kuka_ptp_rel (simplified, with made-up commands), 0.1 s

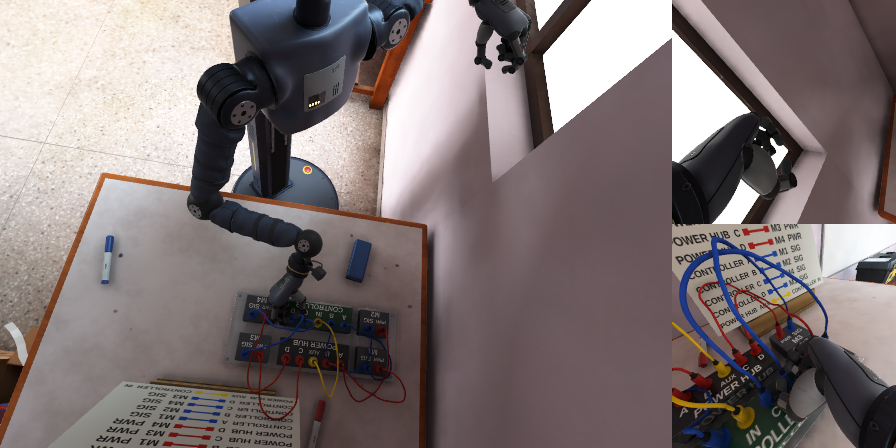R joints 4 27 -21 113 -29 -97 136, 500 -361 50, 69 -16 -71, -22 -98 1, 3, tips 21 35 106, 18 59 107, 7 46 63, -10 44 56, -22 42 50. L joints 13 124 44 137 93 -66 72, 385 212 537, 50 0 -87, -87 0 -50, 12, tips 17 -28 106, 17 -66 108, 6 -43 74, -10 -40 66, -21 -39 60. Torso joints 721. Base. Camera 553 -450 1044, -19 34 -92, 62 77 16

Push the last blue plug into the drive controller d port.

R: PTP_REL {A1 -0.06, A2 0.00, A3 0.01, A4 -0.04, A5 -0.01, A6 0.07, A7 0.05}
R: GRIP(0.0)
R: SET_thumb({thumb_x -1.1, thumb_y 0.0, thumb_z -0.1})
L: GRIP(12.2)
